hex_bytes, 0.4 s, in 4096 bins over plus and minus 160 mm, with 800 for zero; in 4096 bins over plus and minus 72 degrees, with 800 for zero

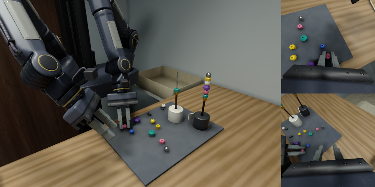R -87 294 377, 65 76 0, -1 0 -100, 34. L -65 385 520, 9 84 -53, -98 0 -17, 16. Base. Camera 1189, -1 44 90, 100 2 0

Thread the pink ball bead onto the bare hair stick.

800800800800800800B118D178967E800800800E5B800800800
